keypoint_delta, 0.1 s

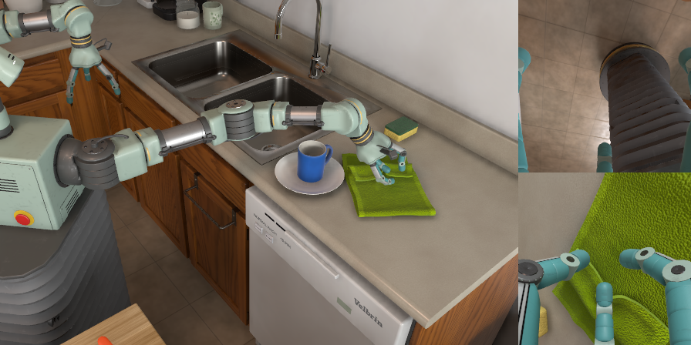R 376 873 1100, 63 78 3, -78 63 -3, 34, tips 0 -25 146, 22 13 147, -22 12 146. L -517 807 1422, 0 100 0, 99 0 -12, 142, tips 0 82 147, 71 -41 147, -71 -41 147. Camera 936, 1 62 78, 100 -1 0

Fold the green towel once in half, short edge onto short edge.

R495520500503493502522485502t500505500i495498500m504498500 L500500499500499501500500501
